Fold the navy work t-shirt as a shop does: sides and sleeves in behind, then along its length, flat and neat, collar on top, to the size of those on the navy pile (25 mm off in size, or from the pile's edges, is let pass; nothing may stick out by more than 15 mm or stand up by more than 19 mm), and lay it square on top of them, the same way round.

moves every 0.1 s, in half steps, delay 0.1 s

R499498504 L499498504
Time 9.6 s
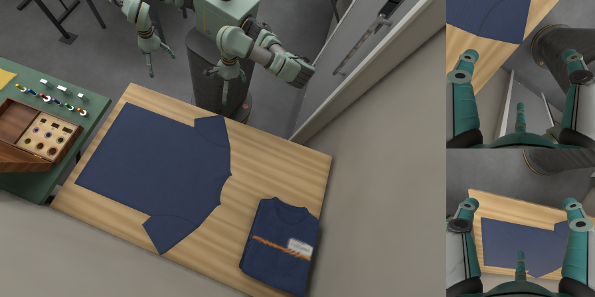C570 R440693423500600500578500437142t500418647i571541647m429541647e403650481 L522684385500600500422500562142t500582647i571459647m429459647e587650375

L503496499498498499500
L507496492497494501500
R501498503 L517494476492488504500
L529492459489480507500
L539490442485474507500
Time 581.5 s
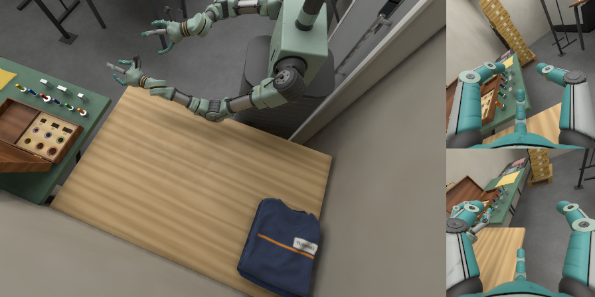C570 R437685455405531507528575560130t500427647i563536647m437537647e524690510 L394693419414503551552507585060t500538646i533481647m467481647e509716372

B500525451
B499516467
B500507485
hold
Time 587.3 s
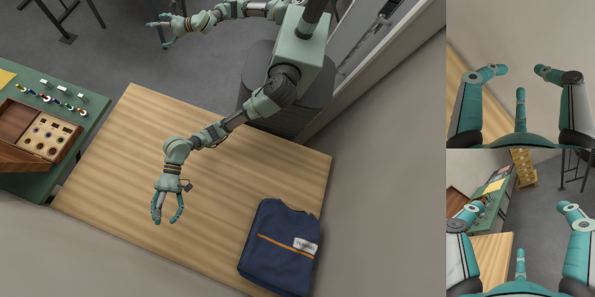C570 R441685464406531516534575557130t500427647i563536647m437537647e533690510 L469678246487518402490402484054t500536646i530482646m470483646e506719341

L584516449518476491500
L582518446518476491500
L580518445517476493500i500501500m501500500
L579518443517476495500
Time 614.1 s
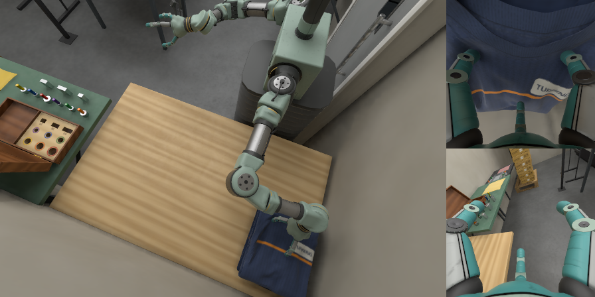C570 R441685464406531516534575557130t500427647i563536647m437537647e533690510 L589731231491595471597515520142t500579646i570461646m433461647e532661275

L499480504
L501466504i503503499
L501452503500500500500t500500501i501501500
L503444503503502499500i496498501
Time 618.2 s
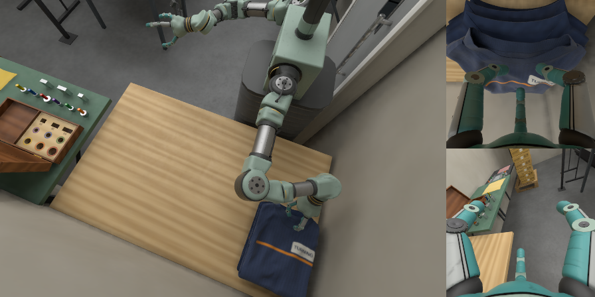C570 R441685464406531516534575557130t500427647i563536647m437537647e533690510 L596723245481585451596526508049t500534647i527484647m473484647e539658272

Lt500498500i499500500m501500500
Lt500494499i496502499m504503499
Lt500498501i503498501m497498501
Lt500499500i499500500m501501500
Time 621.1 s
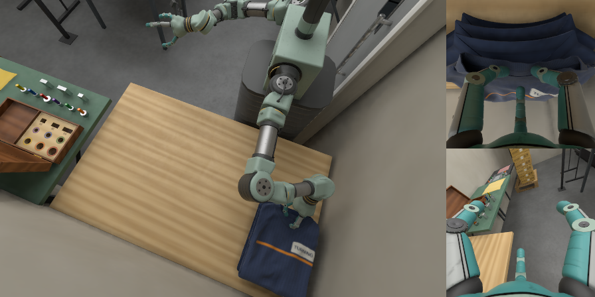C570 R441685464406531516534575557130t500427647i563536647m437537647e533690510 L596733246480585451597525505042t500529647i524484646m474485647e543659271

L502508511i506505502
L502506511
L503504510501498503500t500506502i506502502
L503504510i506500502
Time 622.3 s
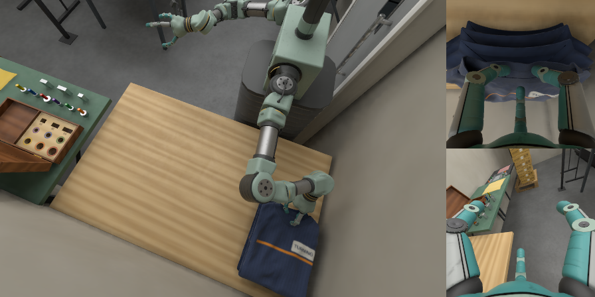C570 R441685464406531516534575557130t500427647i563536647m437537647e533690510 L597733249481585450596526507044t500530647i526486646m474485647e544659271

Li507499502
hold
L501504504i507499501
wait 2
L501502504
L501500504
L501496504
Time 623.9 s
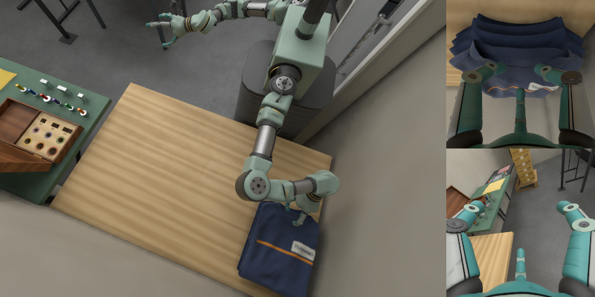C570 R441685464406531516534575557130t500427647i563536647m437537647e533690510 L596722250483589457597523510056t500536647i532482647m469482647e538658273

L491428488522500491500t500503500i502498500m497498500
L494430487522500493500t500510500i509495500m491495500
L494432487522500493500t500503500i503498500m497499500
L494432487522500493500t500511500i509495500m491495500
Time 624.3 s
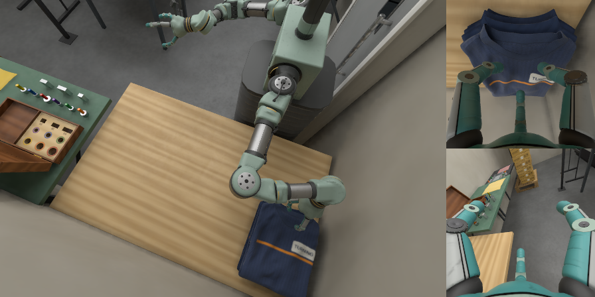C570 R441685464406531516534575557130t500427647i563536647m437537647e533690510 L594711248488594468598516512072t500544647i538478647m462478647e533658275

L492434487522500493500t500503500i503499500m497498500
L491434484522500493500t500510500i509495500m491494500
L491436482522500493500t500503500i503498500m497498500
L493442485520500492500t500510500i510494500m490495500
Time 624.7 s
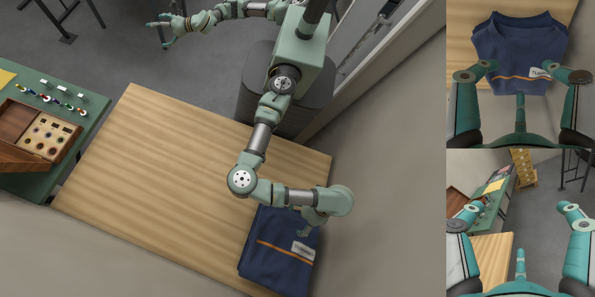C570 R441685464406531516534575557130t500427647i563536647m437537647e533690510 L593699245494598482599509514088t500552647i545474647m455474647e532657275

L494448487517500493500t500503500i503498500m496498500
L497462490512500496500t500511500i510494500m490494500
L498472493510500497500t500516499i514492499m486492499
Lt500521499i518489499m482490499
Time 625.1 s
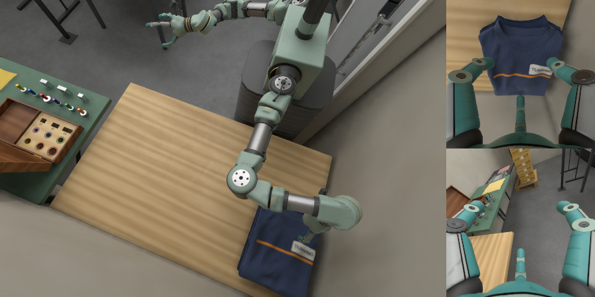C570 R441685464406531516534575557130t500427647i563536647m437537647e533690510 L592693244497599489599505515109t500563647i554469647m446469647e533656275

hold
Lt500506500
Lt500502500
Li501500500m499499500
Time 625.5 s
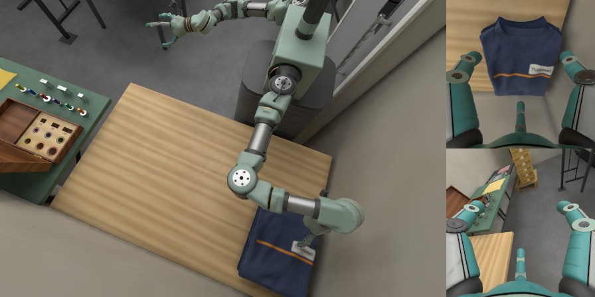C570 R441685464406531516534575557130t500427647i563536647m437537647e533690510 L591693243497599490599504515139t500577646i567461646m433462646e533655275

hold
hold
L498498499499498502500
L492498499497496501500
Re499500497 L480500497498490499500e477510511
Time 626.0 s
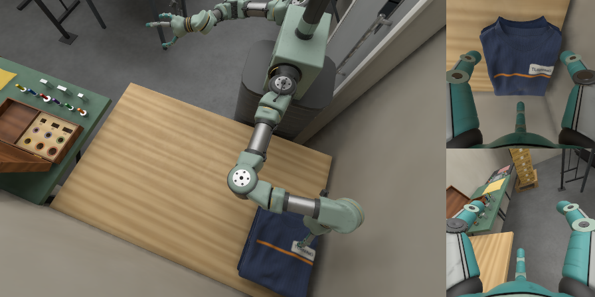C570 R441685464406531516534575557130t500427647i563536647m437537647e533690510 L591693243497599490599505515140t500578646i568461646m432461646e532655275

L466500494496482499500t500501500e464514517
L451502489496474499500
L439504487494468500500
L433506485494466500500
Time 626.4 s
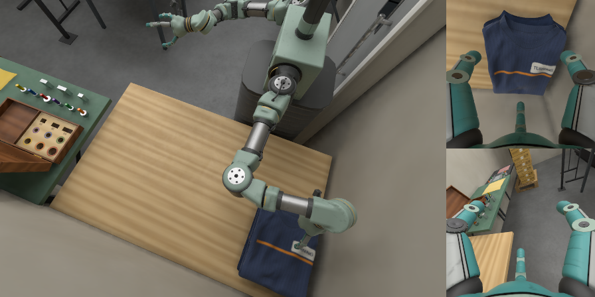C570 R441685464406531516534575557130t500427647i563536647m437537647e533690510 L585693242498599488597505526141t500579646i568461646m432461646e526657278

L431506486494464500500i501499500m499499500
L429506484494464498500
L429506484494464498500
L429506484494464498500
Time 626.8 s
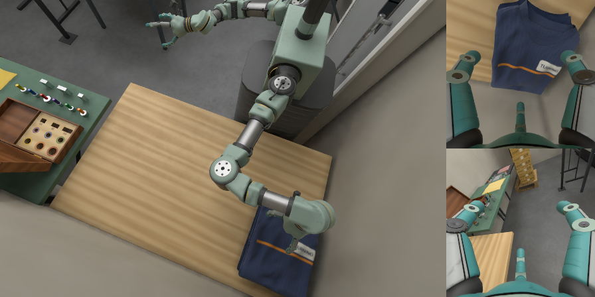C570 R441685464406531516534575557130t500427647i563536647m437537647e533690510 L573695239502599485589505545142t500579646i569460646m431460646e516659285

L429504486494464500500t500501500i501500500
L429504486492466499500
L429504486492466499500m499500500
L429506484492464497500
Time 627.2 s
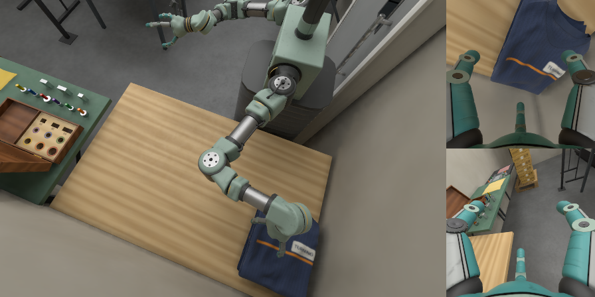C570 R441685464406531516534575557130t500427647i563536647m437537647e533690510 L561696236507598482578506562142t500580646i570460646m431460646e507660292

L429506484494464498500
L429506484494464498500
L429506486494464500500t500501500
L429506486494464500500i500499500
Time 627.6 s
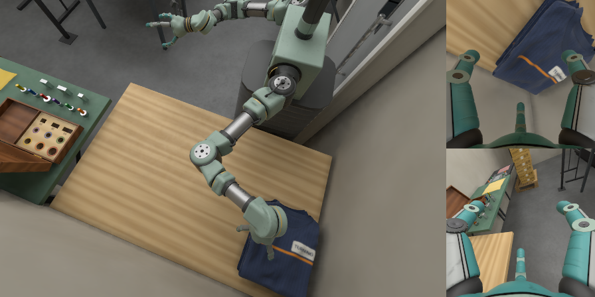C570 R441685464406531516534575557130t500427647i563536647m437537647e533690510 L547698233513597480561508579142t500580646i570460646m430460646e501661299

L429506486494464500500
L429504484494466500500
L429504484492466499500i501500500
L427504483492464497500m499499500
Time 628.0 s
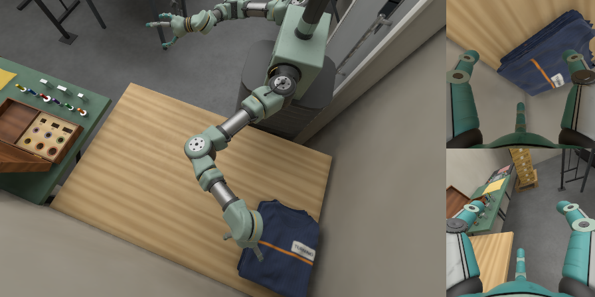C570 R441685464406531516534575557130t500427647i563536647m437537647e533690510 L535699230517596480544511589142t500581646i570459646m430460646e497660303

L429506484492464497500
L433506485494466500500
L441504488494470500500
L455502491496476501500
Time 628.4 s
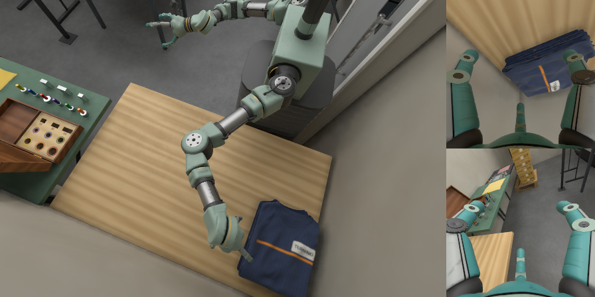C570 R441685464406531516534575557130t500427647i563536647m437537647e533690510 L524700228522595480527514595142t500581646i571459646m429459646e495659306

L470500494496484499500
L484498497
hold
hold
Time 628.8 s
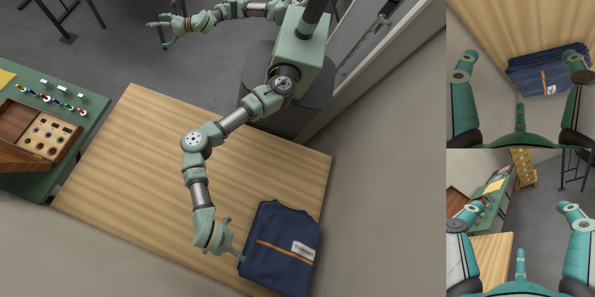C570 R441685464406531516534575557130t500427647i563536647m437537647e533690510 L519701226525595480518515597142t500581646i571459646m429459646e495659306

L504496501499500502500
hold
hold
L503500503499498497500
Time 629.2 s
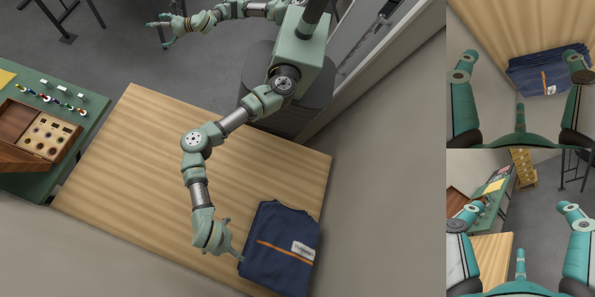C570 R441685464406531516534575557130t500427647i563536647m437537647e533690510 L519701226524595480518516597142t500581646i571459646m429459646e495659306

L504506506498498495500
L506514508493496489500
L509522512490494486500e490554524
L509530516486492480500e487568531
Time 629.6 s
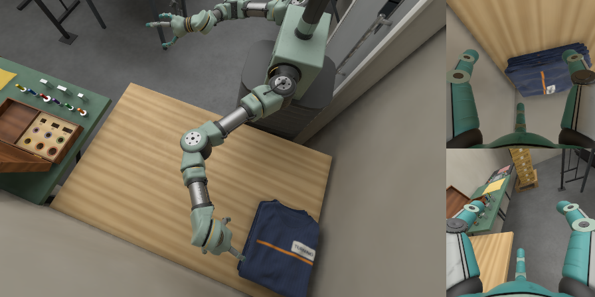C570 R441685464406531516534575557130t500427647i563536647m437537647e533690510 L519702227528593478517517597142t500581646i571459646m429459646e494663308

L511538517485490476500
L512540519484490473500
L512540519484490473500
L512540519484488473500
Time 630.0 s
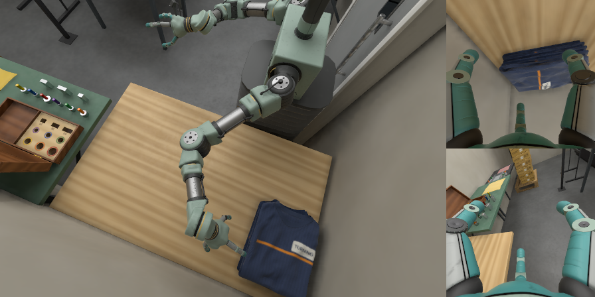C570 R441685464406531516534575557130t500427647i563536647m437537647e533690510 L521709229542587472515523596142t500581646i571459646m429459646e492676314

L513540517481488474500
L513542517482488473500
L513542517482490473500
L511542518484490473500
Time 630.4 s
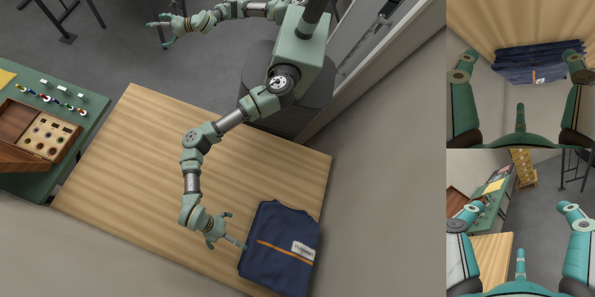C570 R441685464406531516534575557130t500427647i563536647m437537647e533690510 L523717232558574467513532594142t500581646i571459646m429459646e493688320

L511540518483490475500
L511538517485490476500
L512532515486492478500
L509524512489494483500
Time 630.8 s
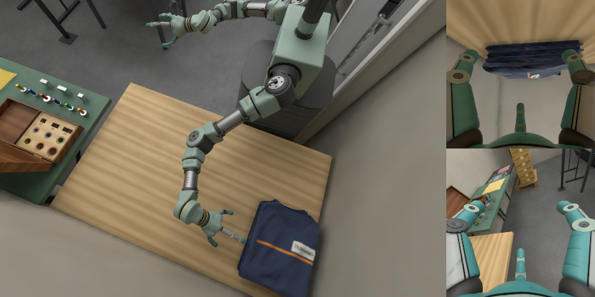C570 R441685464406531516534575557130t500427647i563536647m437537647e533690510 L525722235569563465512538592142t500581646i571459646m429459646e496697324

L507516509493496489500
hold
hold
hold
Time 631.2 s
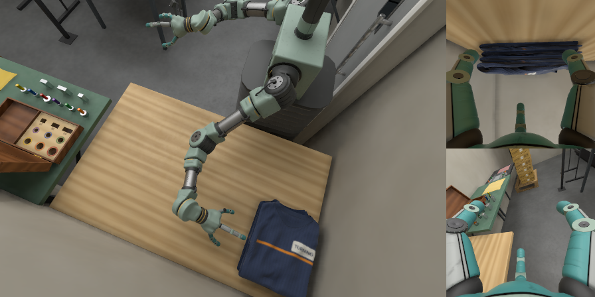C570 R441685464406531516534575557130t500427647i563536647m437537647e533690510 L526725236574557464513541590142t500581646i571459646m429459646e497700325

hold
L505490498499500502500t500499501i499501501m501501501
L511482493501498504500t500495501i495503501m505503501
L520468484502498507500t500494500
L528458474504496512500t500491500i492504500m508504500
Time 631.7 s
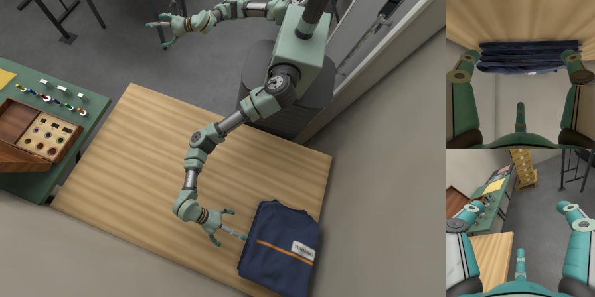C570 R441685464406531516534575557130t500427647i563536647m437537647e533690510 L527724235573558465512541591139t500577647i567462647m433461647e497699324

L538450464507496515500t500497500i499500500m501501500
L544448460509496518500t500497502i494503502m506504502
L548454460509496518500t500498500i496502500m504503500
L548462460508496520500t500491499i491505499m509505499
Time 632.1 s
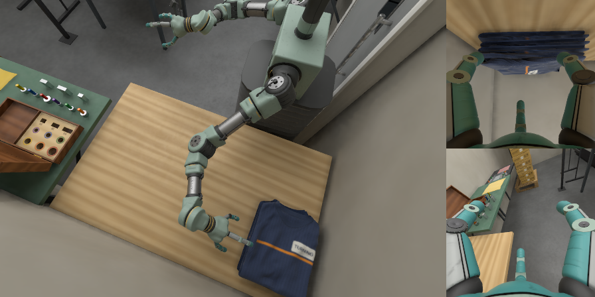C570 R441685464406531516534575557130t500427647i563536647m437537647e533690510 L533716228568566469506537593127t500572648i562464648m438465648e498691315

L549474462508496520500t500491499
L552484461508496520500t500492499i493505499m508504499
L554498460507496517500t500494500i491506500m510506500
L558508456507496517500t500494500i490506500m510506500
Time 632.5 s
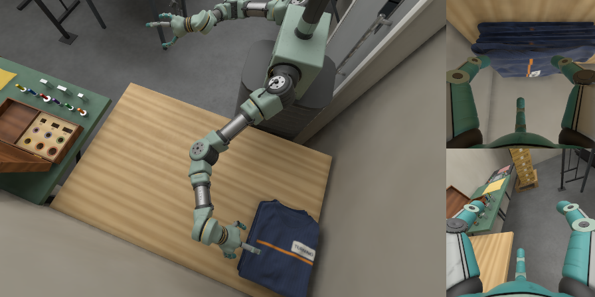C570 R441685464406531516534575557130t500427647i563536647m437537647e533690510 L542714221560576475499533595102t500561647i551471647m450471647e501684305

L557518458505496515500t500494500i490506500m510506500
L555522464505496515500t500493500i490506500m510506500
L541524472504496514500t500493500i490506500m510506500
L529526483504496512500t500492500i490505500m509505500
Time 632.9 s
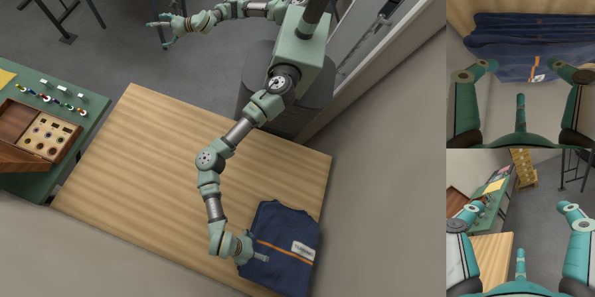C570 R441685464406531516534575557130t500427647i563536647m437537647e533690510 L549718215555581478494529595082t500554647i541477647m460477647e508681296

L516526491503498510500t500492500i495502500m504502500
L510526497t500490500i496502500m504502500
L506526500501500504500t500499500
L504528499t500496499i492505498m508505498
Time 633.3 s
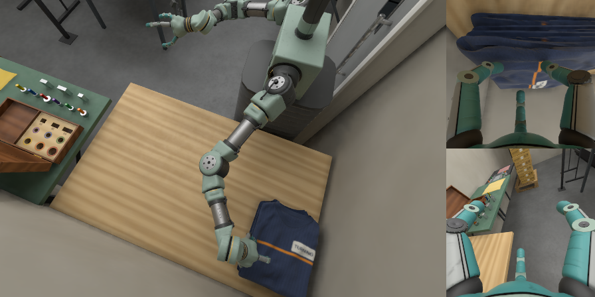C570 R441685464406531516534575557130t500427647i563536647m437537647e533690510 L551723214552583480492528596067t500544647i535480647m465480647e510681294

L504530499501500503500t500495500i499501500m501501500
L503530499501500503500t500495500
L503526499t500499501i501500501m499499501
L502524501501500503500t500497499i493504499m507504499
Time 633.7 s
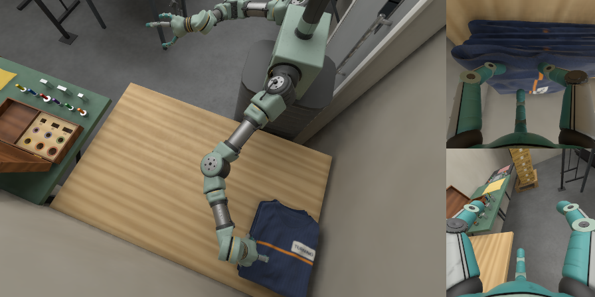C570 R441685464406531516534575557130t500427647i563536647m437537647e533690510 L551728213551584481492527596061t500541647i533481647m467481647e511683294

L502518501t500493498i488507497m512507497
L502514501t500494499i491505498m509505498
L504506501499500502500t500497500i496503499
Lt500499501i500501501m501500501
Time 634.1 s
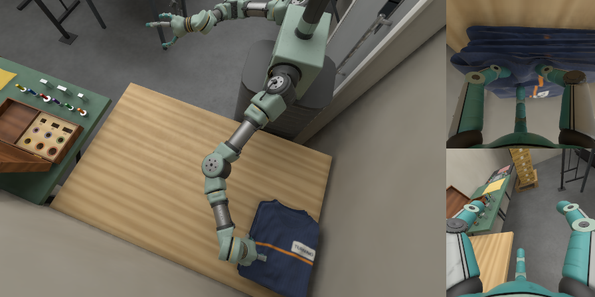C570 R441685464406531516534575557130t500427647i563536647m437537647e533690510 L551731213550584481492526596043t500536645i523486644m477487644e512684293

Li501500501m499500501
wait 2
Li501500501
Lm499499501
L504498501t500502500i505498501m495497501
L506498500t500504501i509496501m491495501
L508496501t500508501i514493501m488492501
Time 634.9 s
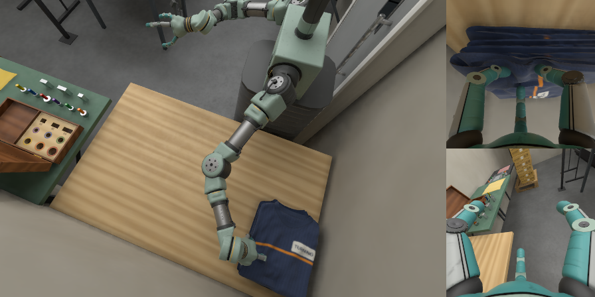C570 R441685464406531516534575557130t500427647i563536647m437537647e533690510 L551731213550585481492526596049t500536646i525485646m473485646e512684294

L509496499t500508501i514493501
Lt500508500i513493500
L506500500t500507500i510495500
Li509496500m498500500
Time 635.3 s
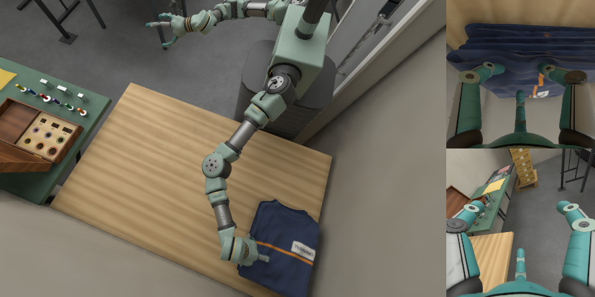C570 R441685464406531516534575557130t500427647i563536647m437537647e533690510 L552730213550585481491526596067t500542646i536479646m464479647e512684293

L504500499
L504500499
hold
hold
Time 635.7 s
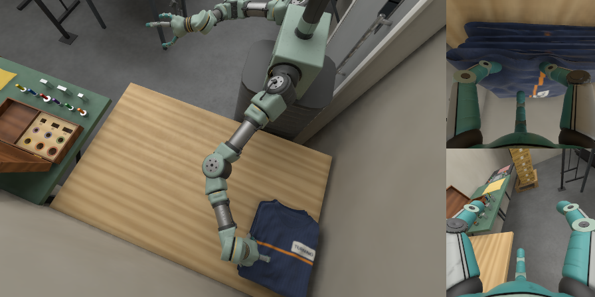C570 R441685464406531516534575557130t500427647i563536647m437537647e533690510 L553730213550585481491527596072t500544646i539478646m463479647e512684293

Li504497501m501500500
Lt500497500i496502500m506503499
Lt500493499i491505499m510505497
Lt500491499i489506499m511506497
Li493504500m507504499
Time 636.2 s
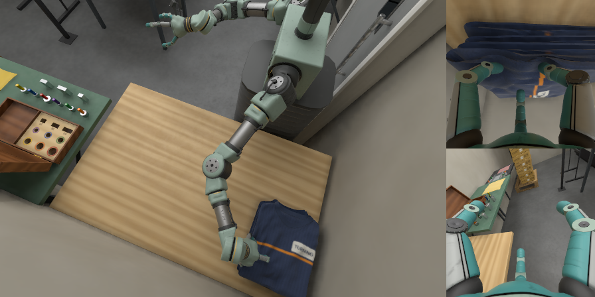C570 R441685464406531516534575557130t500427647i563536647m437537647e533690510 L553730213550585481491527596057t500539646i532481645m471483645e513684293

Lt500496500m503502500
Lt500497500m501501501
Lm500500501
hold
Lt500499501
hold
Lm499500501
hold
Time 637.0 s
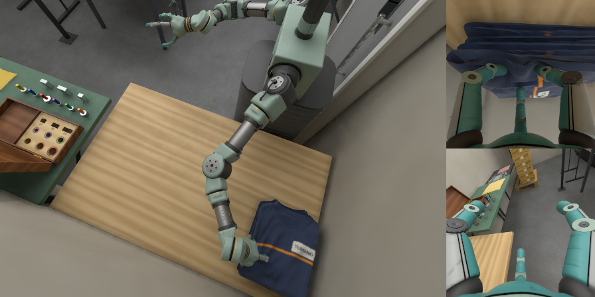C570 R441685464406531516534575557130t500427647i563536647m437537647e533690510 L553731213550585481492527596050t500534646i529482646m473485646e512684293

L504496501
L504492501i500501501
L504486501
L504482501
L502476501m501500500
L502472501t500499500
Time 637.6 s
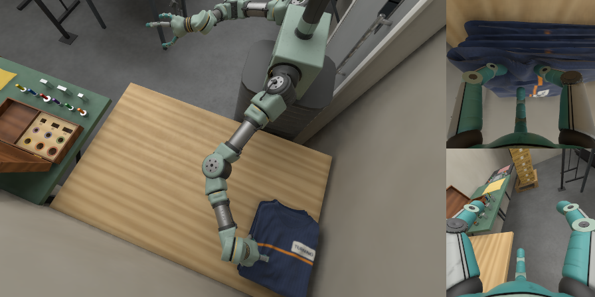C570 R441685464406531516534575557130t500427647i563536647m437537647e533690510 L553728213550585481492527596050t500534646i529483647m473485647e512683293

L501470503
L503466503499500497500t500503500i502499500m497498500
L501462504i503498500m496497500
L495458507498502495500t500512500i510494500m488493500
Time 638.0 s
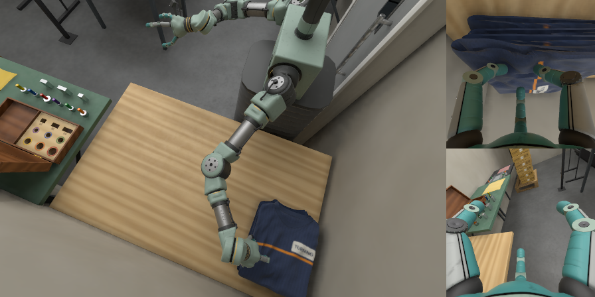C570 R441685464406531516534575557130t500427647i563536647m437537647e533690510 L553724213550584481492527596051t500534646i530483647m472484647e511681293

L490454509498502493500t500504500i503498500m495497500
L485454514497504490500t500510500i509495500m490494500
L481454517497502490500t500503500i503498500m496498500
L472460524494504487500t500511500i510494500m489494500
